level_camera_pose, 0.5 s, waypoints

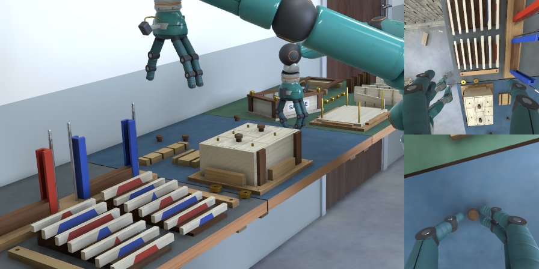R 266 569 2101, 0 100 0, 68 0 -73, 29, tips 0 -23 146, 12 23 146, -12 23 147. L -79 270 1450, 0 100 0, -70 0 71, 126, tips 0 75 145, 12 -74 147, -12 -74 147. Base. Camera 598, -1 27 96, 100 5 0
R566642775500600500568500427029t500500500i500500500m500500500 L480567613500600500430500571126t500500500i500500500m500500500 B500500500

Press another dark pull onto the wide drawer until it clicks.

R566643775500600500568500427011t500510500i500491500m500491500
